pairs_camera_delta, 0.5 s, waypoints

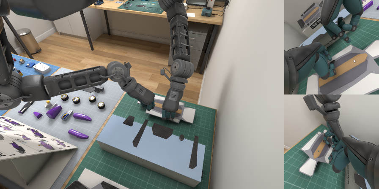R 22 53 695, 8 64 77, 92 26 -31, 0, tips 21 44 80, 18 48 125, 6 44 75, -10 40 66. L 114 96 711, 1 70 71, 39 -66 64, 6, tips 18 -32 106, 18 -63 108, 6 -44 74, -10 -40 66. Base. Camera 1470, -2 -67 -74

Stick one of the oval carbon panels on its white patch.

R: position x=+0 y=+0 z=+0 thumb thumb_x=+1 thumb_y=+1 thumb_z=+0 index index_x=+0 index_y=+0 index_z=+0 middle middle_x=+0 middle_y=+0 middle_z=+0 ring ring_x=+0 ring_y=+0 ring_z=+0 | L: position x=-6 y=+9 z=-5 rotation rx=+0.0 ry=+0.0 rz=+0.1 grip=+1 thumb thumb_x=+0 thumb_y=+1 thumb_z=+2 index index_x=+0 index_y=+0 index_z=+0 middle middle_x=+0 middle_y=+1 middle_z=-1 ring ring_x=+0 ring_y=+0 ring_z=-1 | base forward=+0 left=+0 turn_left=+0.0
